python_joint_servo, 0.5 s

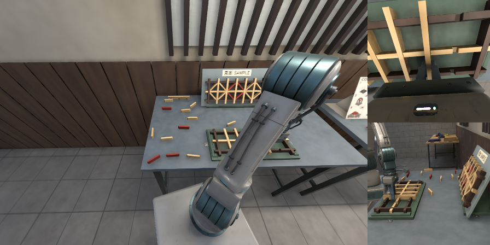R joints 54 23 -14 115 8 43 -58, 243 -407 42, 0 0 -100, -25 -97 0, 11. Torso joints 451. Base. Camera 0 128 622, 66 -19 -73, -28 -96 0
arm.servo_j([0.940, 0.406, -0.250, 2.001, 0.139, 0.754, -1.016])
arm.gripper.move(0.011)
torso.move(0.451)
base.move(0.000, 0.000, 0.000)

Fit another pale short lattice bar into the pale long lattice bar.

arm.servo_j([0.946, 0.418, -0.244, 2.009, 0.147, 0.731, -1.026])
arm.gripper.move(0.000)
